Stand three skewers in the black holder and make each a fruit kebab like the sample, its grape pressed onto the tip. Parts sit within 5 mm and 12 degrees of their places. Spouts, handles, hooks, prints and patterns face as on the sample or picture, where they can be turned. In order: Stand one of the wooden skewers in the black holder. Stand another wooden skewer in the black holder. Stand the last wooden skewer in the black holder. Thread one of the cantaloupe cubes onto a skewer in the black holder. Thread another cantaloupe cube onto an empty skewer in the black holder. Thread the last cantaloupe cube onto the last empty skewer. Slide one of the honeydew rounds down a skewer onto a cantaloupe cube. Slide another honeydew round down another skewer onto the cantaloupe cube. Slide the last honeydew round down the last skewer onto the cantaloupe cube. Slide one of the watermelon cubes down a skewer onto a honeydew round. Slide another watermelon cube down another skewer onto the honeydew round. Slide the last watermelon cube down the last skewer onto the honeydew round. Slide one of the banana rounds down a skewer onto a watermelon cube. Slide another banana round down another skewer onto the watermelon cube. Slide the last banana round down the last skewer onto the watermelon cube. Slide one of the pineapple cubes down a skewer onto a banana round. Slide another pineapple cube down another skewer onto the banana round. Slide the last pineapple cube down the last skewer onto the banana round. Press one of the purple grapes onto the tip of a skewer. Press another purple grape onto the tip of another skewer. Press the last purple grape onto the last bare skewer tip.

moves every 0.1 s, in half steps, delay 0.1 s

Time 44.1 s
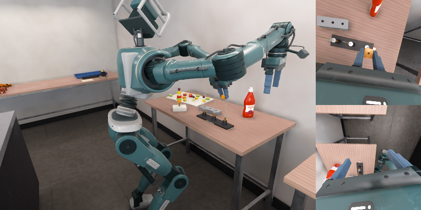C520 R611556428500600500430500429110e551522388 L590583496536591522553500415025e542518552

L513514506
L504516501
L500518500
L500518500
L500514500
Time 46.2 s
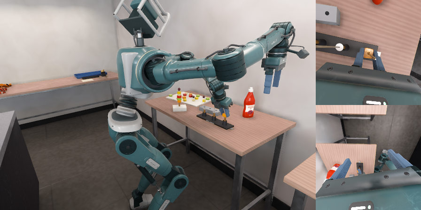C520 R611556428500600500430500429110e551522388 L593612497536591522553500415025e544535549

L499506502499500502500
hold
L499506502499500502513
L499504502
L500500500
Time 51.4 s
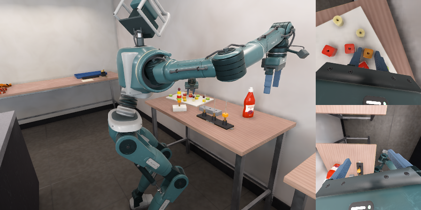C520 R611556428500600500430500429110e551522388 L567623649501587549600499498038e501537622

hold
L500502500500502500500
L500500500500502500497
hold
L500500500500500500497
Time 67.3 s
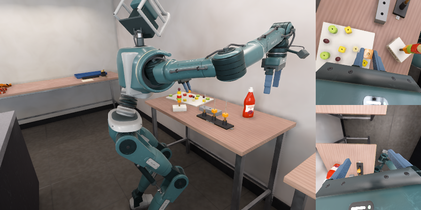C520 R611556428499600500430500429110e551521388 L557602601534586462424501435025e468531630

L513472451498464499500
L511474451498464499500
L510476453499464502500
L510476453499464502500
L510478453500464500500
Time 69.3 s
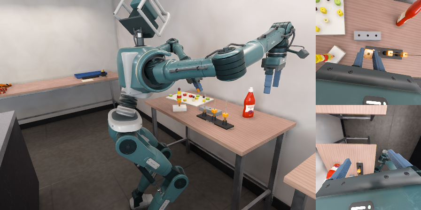C520 R611556428500600500430500429110e551521387 L564583538544587523546499411025e527514596

L499496461500494500500
L500498481
hold
hold
hold
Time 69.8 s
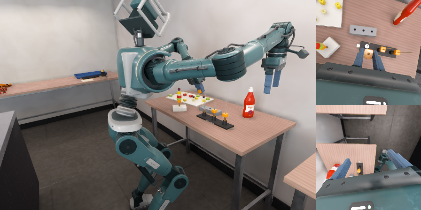C520 R611556428500600500430500429110e551521388 L564582529543587526552500415025e533513586

hold
L500500500
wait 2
L504500501
L509500505
L523502514
L533504522
L533506522
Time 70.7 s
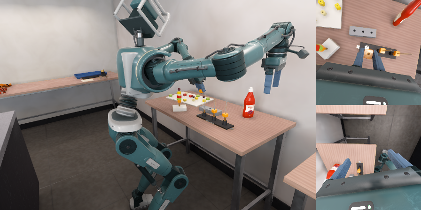C520 R611556428500600500430500429110e551521388 L566582530543587525552499415025e533514588

L526508517
L516512510
L506516502
L502518501
L500520500
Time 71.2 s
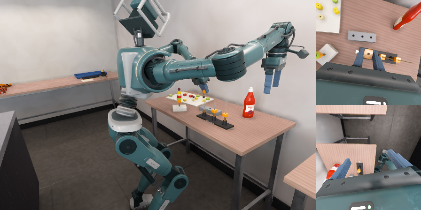C520 R611556428500600500430500429110e551521387 L572585534543587525552499415025e532516590

L500526500
L501534498
L500548500
L500560500e510528489
L498568499
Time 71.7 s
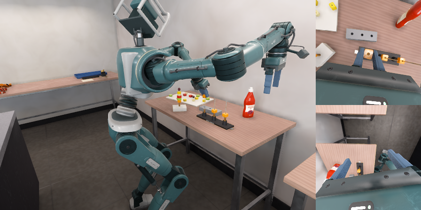C520 R611556428500600500430500429110e551521387 L572593534543587526552499415025e534521589

L498568499
L500560500
L500548500
L500530500
L500516500
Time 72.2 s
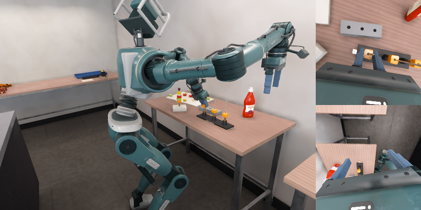C520 R611556428500600500430500429110e551522388 L572610534543587526552500415025e536531586

hold
hold
L499506502499498502500
hold
L500506500499500502512
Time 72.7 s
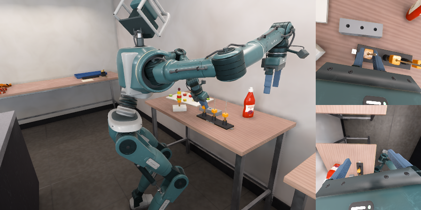C520 R611556428500600500430500429110e551521388 L572611534543587526553499415025e536532586

L500504500
L502500501
L500494500
L500494500
L499494497
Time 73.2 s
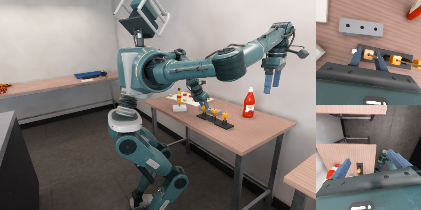C520 R611556428499600500430500429110e551522388 L572611534542587525553499415037e536532586

L497490497
L495480496
L498468499
L514454509e494466506
L533448522500500500505
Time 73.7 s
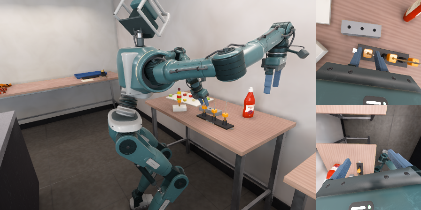C520 R611556428500600500430500429110e551521388 L572606533542587525553499415037e536529587

L544456543500502500500
L545470564
L541490582500502500500
L536510591501504498500
L529524595e460508554
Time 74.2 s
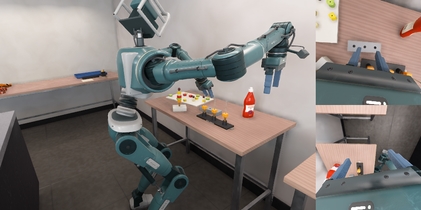C520 R611556428500600500430500429110e551521388 L583597550543587525551499414042e529523597

L523530597500502500500e460510549
L521530598500504500500e459512545
L521528598500504500500
L523524597500504500500
L523524597
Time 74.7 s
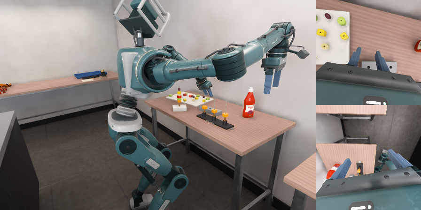C520 R611556428499600500430500429110e551521387 L590605577544587523548499412042e517526611

L523524599500502500500
L523526597500504500500e474512521
L522528595e483512513
L520530589501502498500e489516509
L515530573e494516504
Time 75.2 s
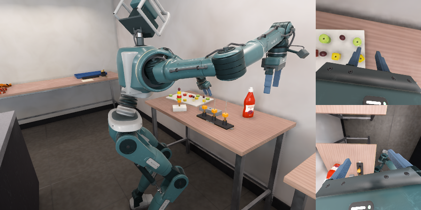C520 R611556428500600500430500429110e551521387 L596612604545587522546499411042e510530617

L513524553
L508516530
L504510514
hold
hold
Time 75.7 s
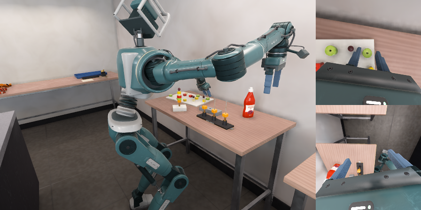C520 R611556428500600500430500429110e551522388 L598617614545586522545499411042e509533617

hold
L500500500
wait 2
L500504500
L500510500
L500522500
L500530500
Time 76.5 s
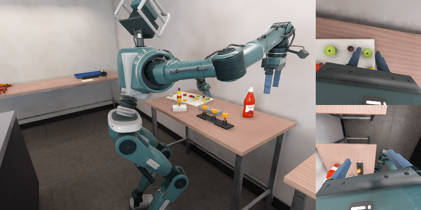C520 R611556428500600500430500429110e551522388 L598619615546586522545499411042e509534617

L500524500
L500514500
hold
hold
hold
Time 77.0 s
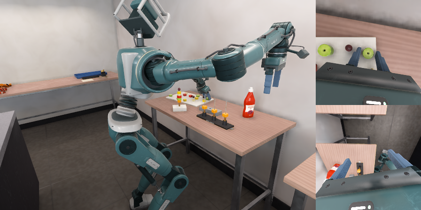C520 R611556428500600500430500429110e551522388 L598624614546586522545499411042e510537616

L500500500500500500497
hold
L500500500500500500496
hold
L500500500500500500497
hold
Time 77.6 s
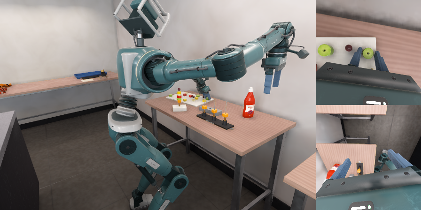C520 R611556428500600500430500429110e551522388 L598624614546586522545499411035e510537616

L500500500500500500497
hold
L500500500500500500497
hold
hold
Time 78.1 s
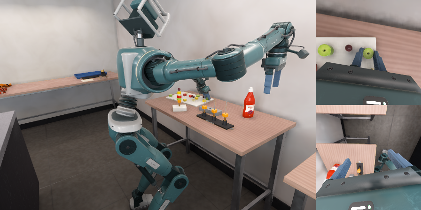C520 R611556428500600500430500429110e551522388 L598624614546586522545499411030e510537616

hold
hold
L500500500500500500497
L500500500500500500496
L500500500500500500509
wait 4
L500494500
L500488500
L499482496
L498478487
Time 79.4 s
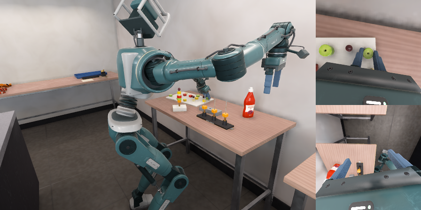C520 R611556428499600500430500429110e551522388 L598622614546586522545499411029e510536617

L499472466
L498470444
L497466423e517474487
L496462408500498500500
L496462401
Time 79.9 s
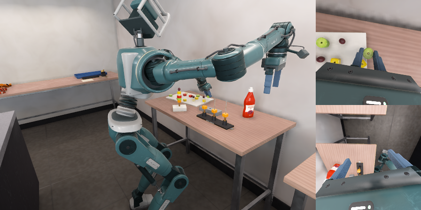C520 R611556428499600500430500429110e551522388 L597615602546586522545499411029e511532616

L497464399499498502500
L497464399499498502500
L497464399500498500500e539476461
L497466399500498500500
L495466399500498500500
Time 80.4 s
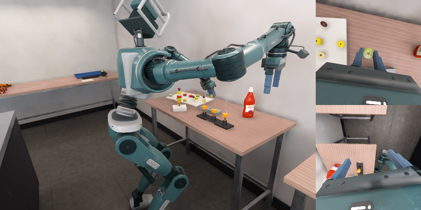C520 R611556428499600500430500429110e551521388 L597604575545587523547499412029e521526607

L495466399500496500500
L496466401e539480442
L497470410499498502500
L498472421
L497476429500498500500
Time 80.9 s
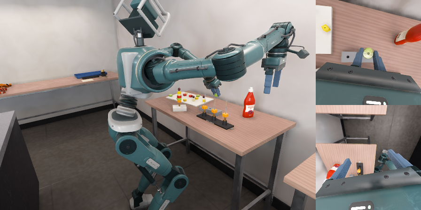C520 R611556428499600500430500429110e551521388 L596595547543587524549499413029e532522592

L496476427
L491474416500498500500
L487472404
L482472400500498500500e521486421
L475476400e516484417
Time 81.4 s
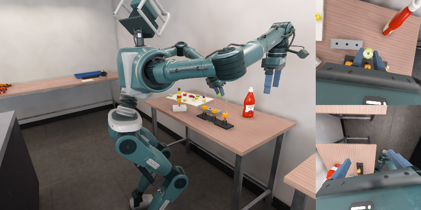C520 R611556428499600500430500429110e551521388 L594588525543587525551500414029e539520576

L471478401498498499500e513492420
L470482405
L473488421
L481494438500500500500
L490496461
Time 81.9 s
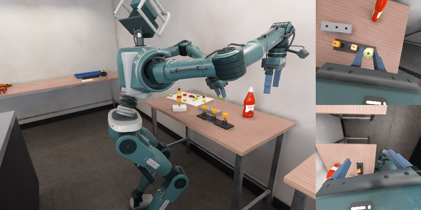C520 R611556428500600500430500429110e551521387 L586583499542587525552499415029e542518555

L496500482
L500500494
L501500498
hold
hold
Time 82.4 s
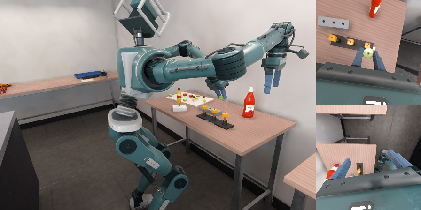C520 R611556428499600500430500429110e551521387 L585582493542587525552499415029e542518550

hold
L503500503
L511500506
L523502514
L533504520
L533506520
